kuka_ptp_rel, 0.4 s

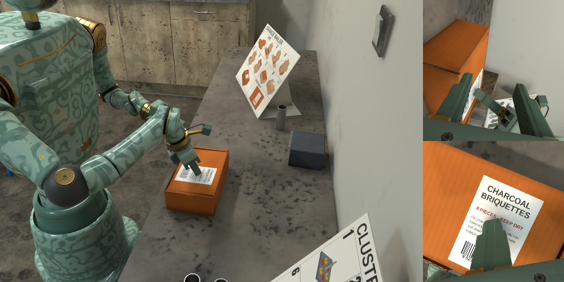R joints 74 21 -73 95 84 -96 59, 549 -30 89, 28 22 -93, 62 -79 0, 0. L joints -4 25 -30 135 -11 -43 136, 449 115 126, 93 -32 -19, 18 -6 98, 50. Torso joints 272. Base. Camera 813 -772 758, -23 78 -58, 96 27 -2

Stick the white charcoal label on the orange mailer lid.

R: PTP_REL {A1 1.25, A2 1.26, A3 -0.41, A4 4.55, A5 2.06, A6 -2.60, A7 4.27}
L: PTP_REL {A1 -0.13, A2 0.02, A3 0.02, A4 0.11, A5 -0.10, A6 0.04, A7 0.01}
